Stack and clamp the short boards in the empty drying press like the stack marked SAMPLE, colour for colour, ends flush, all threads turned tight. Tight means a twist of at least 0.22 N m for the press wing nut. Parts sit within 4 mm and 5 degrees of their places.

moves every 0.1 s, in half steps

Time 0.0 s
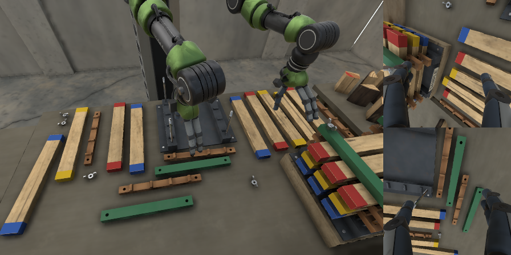C549 R500608345500600500542500409126t500425646i512574647m488574647e466522399 L591608369520588456464548580126t500575645i512426647m488426647e551547459

R496496507t500501500i500499500m500499500 L499498504t500499500i500501500m500501500
R498500501497498497500t500509500i500491500m500491500 L493488508500504500500t500491500i500509500m500509500
R499508496491494495500t500512500i500488500m500488500 L487474517502508501500t500488500i500512500m500512500
R500518487484490491500t500511500i500489500m500489500 L475474528504518501500t500489500i500511500m500511500
R498526485477486487500t500510499i500490499m500490499 L468490536508528502500t500489500i500511500m500511500
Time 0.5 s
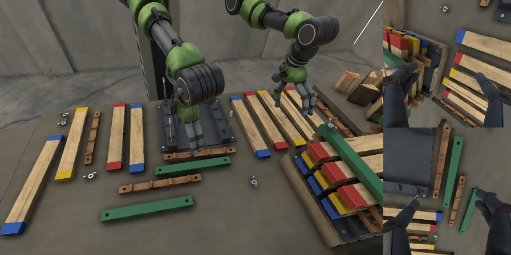C549 R501610342503600494545494411106t500438646i512561647m488561647e465524400 L589605372517588456468547583107t500563646i512439647m488439647e550549461

R496528486470482482500t500511500i500489500m500489500 L465512540510538503500t500489500i500511500m500511500
R490522491464478481500t500511500i500489500m500489500 L467532540511544503500t500489500i500511500m500511500
R483512501462476482500t500512500i500488500m500488500 L471540535512546502500t500489500i500511500m500511500
R475498513459476483500t500511500i500489500m500489500 L473544534514548502500t500489500i500511500m500511500
R466482529459476483500t500503500i500498500m500498500 L474540530515548500500t500498500i500502500m500502500
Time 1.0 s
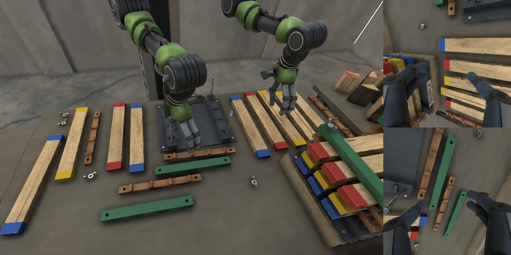C549 R499613341518594472555466424073t500454646i512544647m488544647e456547416 L582612379502592461495539592074t500546646i512455647m488455647e547552464

R457464545457478485500t500512499i500491500m500491500 L477536527515548500500t500488499i500509500m500509500
R448450560458476487500t500503500i500498500m500498500 L477534527513548498500t500499500i500501500m500501500
R442442568461474492500t500513498i500489499m500489499 L478534525513548498500t500488499i500510499m500510499
R442450562468470501500t500498500i500500499m500500499 L478532525513548498500t500501500i500501500m500501500
R447468551480466511500i500501500m500501500 L479532521514548496500
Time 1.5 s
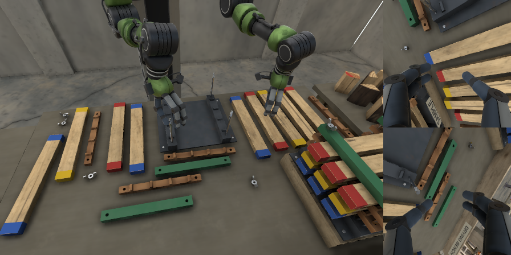C549 R488604352531582453565445447059t500462645i512538646m488538646e441565441 L578619384491595472528530591060t500539645i512461647m488461647e546553464

R452486535488462519500 L482530519512548495500
R455496530494460525500 L482530519512550493500
R454498528496460528500 L482528519512550493500
R453498530497460530500 L482528519511548491500
R450498533501460532500 L482526519511548491500
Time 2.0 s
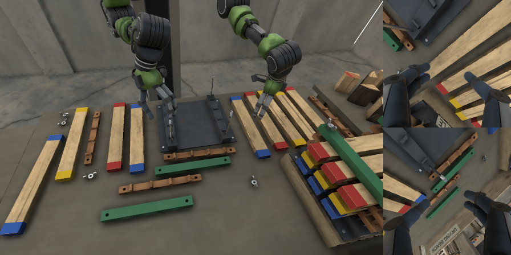C549 R479603358528586458586458471065t500458645i512540647m488540647e436568449 L574626388488598484559520578065t500542646i512460647m488460647e543554464

R450496533503462532500 L482526519509548490500
R448498534505462531500 L484524518509548490500
R448498534507464531500 L484524518507548490500
R443500535511464533500 L484524518507548490500
R441498536513464531500 L484524518507548490500
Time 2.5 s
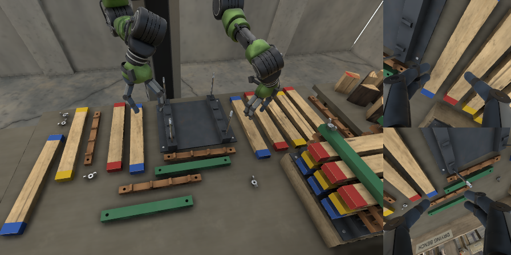C549 R468603365518593468598479495065t500458645i512540647m488540647e433570454 L571631392491599494584511554065t500542646i512460647m488460647e539556467

R438510540520468529500 L482522518506548487500
R435532541527472527500 L482522518506546487500
R438564538534482525500 L485522516503542489500
R444594533537490522500 L488522513503536490500
R451612529535494517500 L491524510502530492500
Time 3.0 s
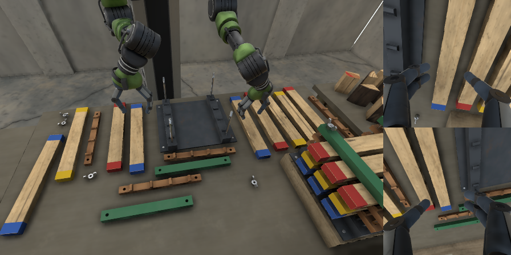C549 R455614373504600491600497508065t500458645i512540647m488540647e431570456 L568636395498600500596502526065t500542646i512460647m488460647e534560472

R458618527524490511500 L493526508502522494500
R463612524515486507500 L494522506499514496500
R470598522505484504500 L496514505499508498500
R476578518502486501500
R483558514500490500500
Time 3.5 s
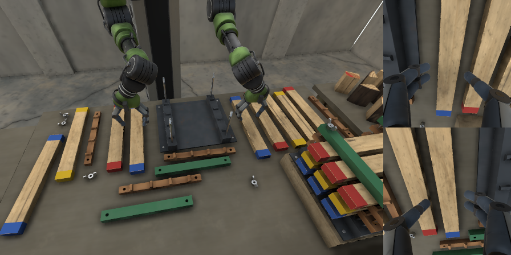C549 R448635378500600501598500517065t500458645i512540647m488540647e430571458 L567639395500600500598500518065t500542646i512460647m488460647e533561474

R491538508498494499500
R497520503
hold
hold
R499500502
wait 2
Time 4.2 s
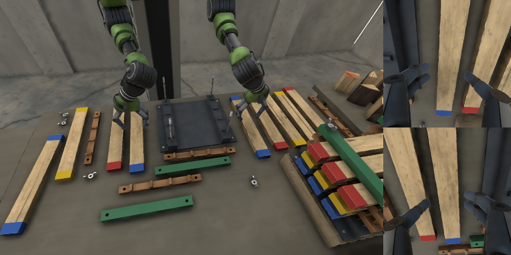C549 R447639378500600500598500519065t500458645i512540647m488540647e429571460 L567639395500600500598500518065t500542646i512460647m488460647e533561474

hold
hold
hold
R499496504
L501496504
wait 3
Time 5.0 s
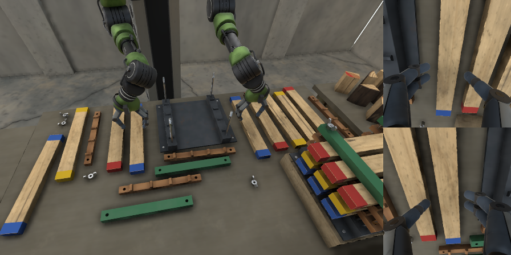C549 R447639378500600500598500519065t500458645i512540647m488540647e429571460 L567639396500600500598500518065t500542646i512460647m488460647e533562475

R502502501 L499502502
R506512495 L503518497
R509526490499498502500 L506536494
R507540490 L508548494
R504548493t500504500i500496500m500496500 L505552497
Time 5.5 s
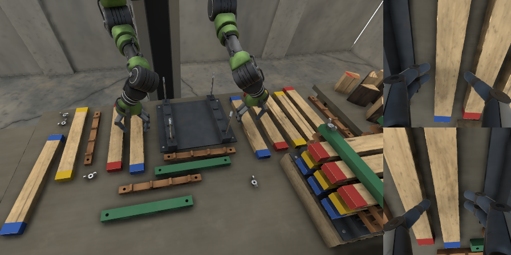C549 R448644377500600500598500520065t500458645i512540647m488540647e430571458 L568645394500600500598500518065t500542646i512460647m488460647e534560472

R502544499500500500500t500512500i500488500m500488500 L502542501
R499534502t500512500i500488500m500488500 L499532502
R499518504t500503500i500498500m500498500 L499522504
R499508502t500509497i500493498m500493498 L499516504
Rt500519494i500486496m500486496 L499510502
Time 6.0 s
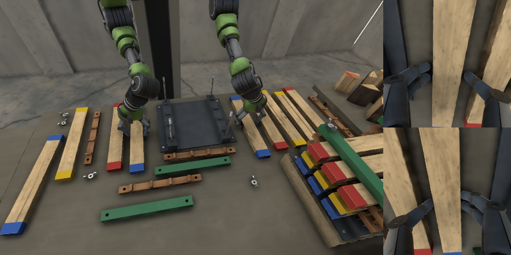C549 R448649377500600500598500520046t500468645i512531646m488531646e431570456 L568651394500600500598500518065t500542646i512460647m488460647e535557468

Rt500525492i500480495m500480495 Li500499500m500499500
hold
Rt500524492i500479495m500479495
Ri500480495
Rm500480495 Lm500498500
Li500498500
Lt500501500
R502488501500498500500 L499504504
R502468501500496500500 L499496504
